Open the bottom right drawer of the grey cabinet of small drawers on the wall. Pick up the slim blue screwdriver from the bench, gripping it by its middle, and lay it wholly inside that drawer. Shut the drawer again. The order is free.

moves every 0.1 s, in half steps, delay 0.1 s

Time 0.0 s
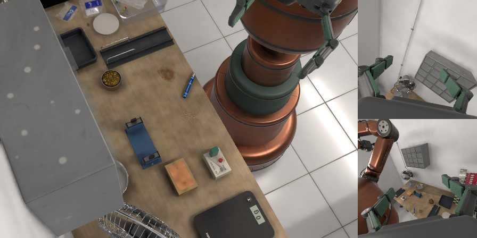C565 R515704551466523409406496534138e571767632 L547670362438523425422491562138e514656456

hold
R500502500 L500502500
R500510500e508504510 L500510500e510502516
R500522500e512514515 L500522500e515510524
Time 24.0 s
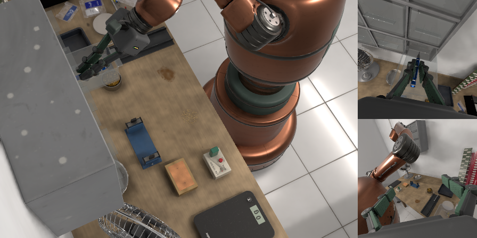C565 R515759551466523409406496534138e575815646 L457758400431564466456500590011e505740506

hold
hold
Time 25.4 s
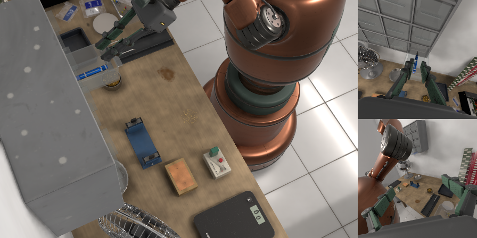C565 R515759551466523409406496534138e575815646 L473741408428559464456500590024e517732513

L566536530496500508500
L540556518
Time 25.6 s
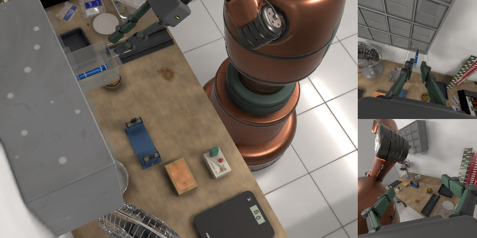C565 R516759551466523409406496534138e575815646 L480741412426556463456500590024e522733517

L515566507
L492558496
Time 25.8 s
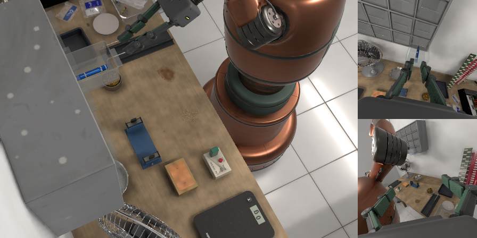C565 R516759551466523409406496534138e575815646 L484745414425554463456500590024e524735520

L472540486
L454520478
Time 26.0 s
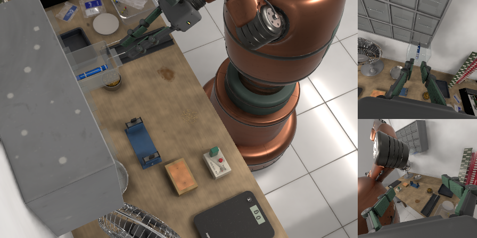C565 R515759551466523409406496534138e575815646 L485750414425554463456500590024e523738521

L441508470
L427504462
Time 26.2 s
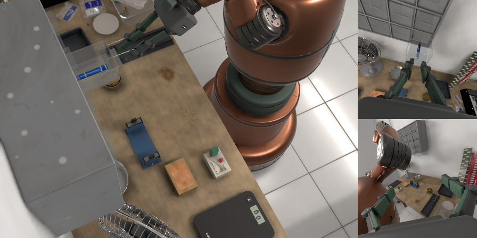C565 R515759551466523409406496534138e575815646 L482752412425554463456500590024e521739520

L415502456e453500461
L402502450
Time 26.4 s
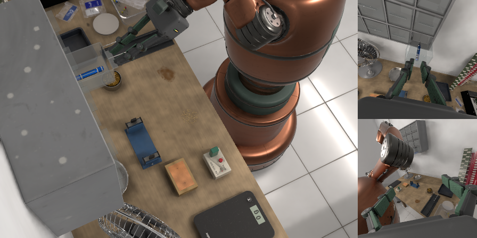C565 R516759551466523409406496534138e575815646 L476752410425555463456500590023e517739517

L397500447
L403500451
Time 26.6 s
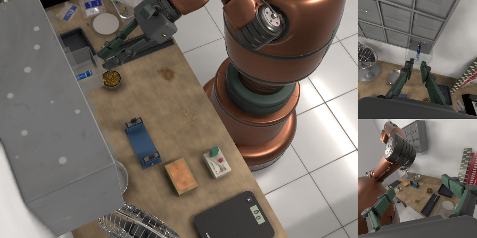C565 R515759551466523409406496534138e575815646 L469753406425555463456500590024e513739514

L418500459
L441500472
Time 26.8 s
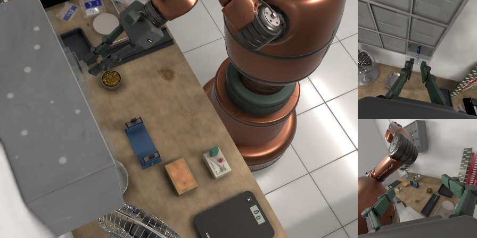C565 R515759551466523409406496534138e575815646 L461753402425555463456500590024e509739510

L467498484
hold
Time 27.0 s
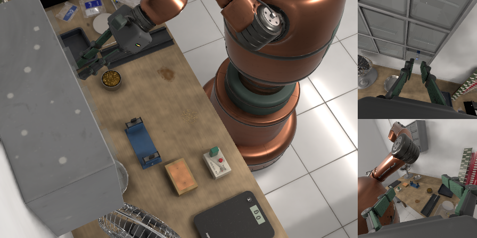C565 R515759551466523409406496534138e575815646 L455753399425555463456500590024e506740507

hold
hold
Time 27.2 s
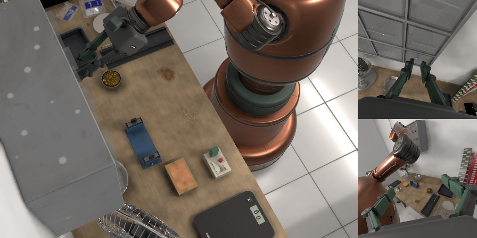C565 R515759551466523409406496534138e575815646 L453753398425555463456500590024e505740506

hold
hold
L520500510500500500540
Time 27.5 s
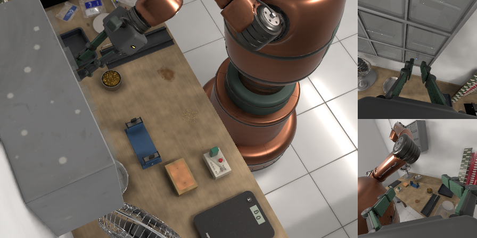C565 R515759551466523409406496534138e575815646 L453752398425555463456500590024e505740506

L543500521500500500540
L574500536500500500540
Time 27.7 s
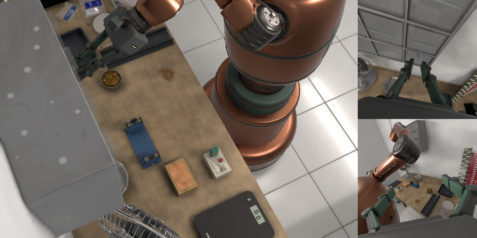C565 R515759551466523409406496534138e575815646 L454753399425555463456500590028e506740506

L594498544500500500540
L592500544500500500540
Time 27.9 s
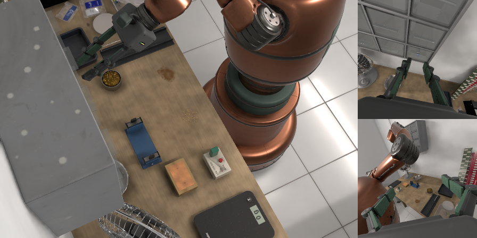C565 R515759551466523409406496534138e575815646 L460753402425555463456500590044e508740509

L576500535500500500540
L548502523502500499540
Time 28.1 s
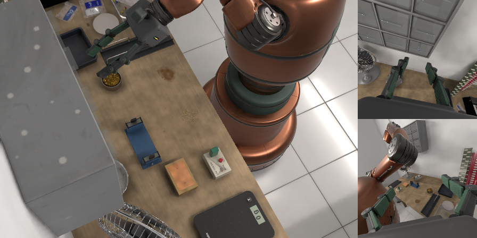C565 R516759551466523409406496534138e575815646 L468752405425554463456500590062e512740513

L525502510502500499534
hold
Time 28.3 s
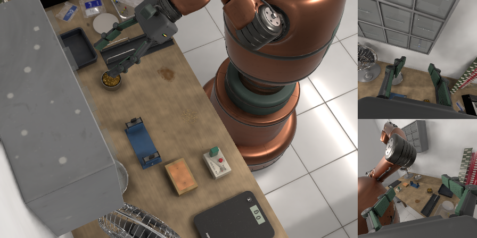C565 R516759551466523409406496534138e575815646 L472752407425554463456500590080e514740515

hold
hold
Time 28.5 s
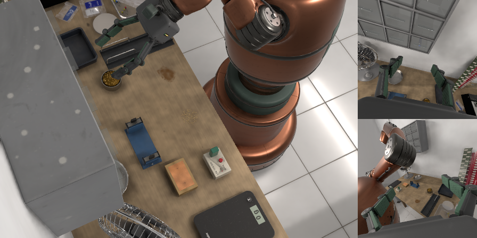C565 R515759551466523409406496534138e575815646 L472753408425554463456500590097e515740515

hold
hold
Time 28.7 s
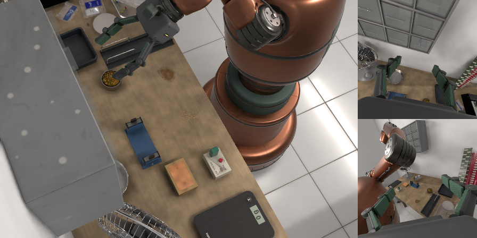C565 R515759551466523409406496534138e575815646 L472753408425554463456499590100e515739515

hold
hold
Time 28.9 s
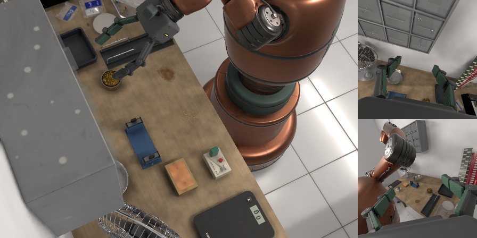C565 R515759551466523409406496534138e575815646 L472753408425555463456499590100e515739515

L502498499
hold
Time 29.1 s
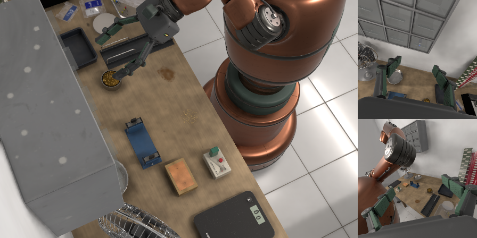C565 R515759551466523409406496534138e575815646 L472753408425555463456499590100e515739515

hold
hold
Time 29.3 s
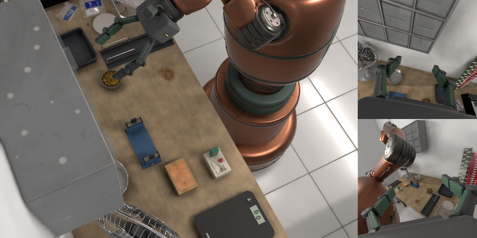C565 R515759551466523409406496534138e575815646 L472753408425555463456499590100e515739515

L500500500
done
